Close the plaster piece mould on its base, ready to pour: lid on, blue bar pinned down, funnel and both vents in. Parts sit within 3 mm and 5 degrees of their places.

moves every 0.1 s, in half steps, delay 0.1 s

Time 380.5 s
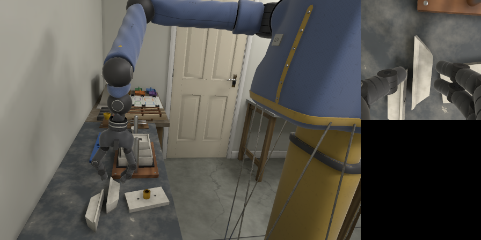C519 R452619424494600498598507520042t500467677i515531678m485531678e457475518

hold
hold
R503506497
R503518497
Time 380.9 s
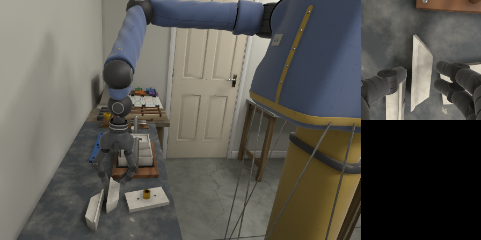C519 R453620424494600498598507520042t500467677i515531678m485531678e457476518

R504532499
R502538499499500502500
R502534499
R502522499
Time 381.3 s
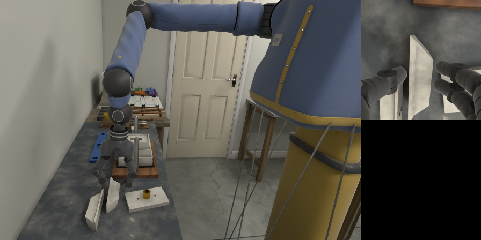C519 R453627424493600498598507520042t500467677i515531678m485531678e457480516

R502510499
hold
hold
hold
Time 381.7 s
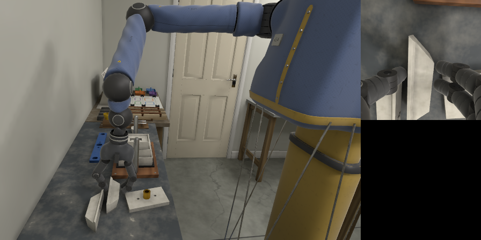C519 R453629424493600497598507520042t500467677i515531678m485531678e457483516

Rt500506500i500495500m500495500
hold
Rt500506500m500495500
Rt500501500i500495500m500495500
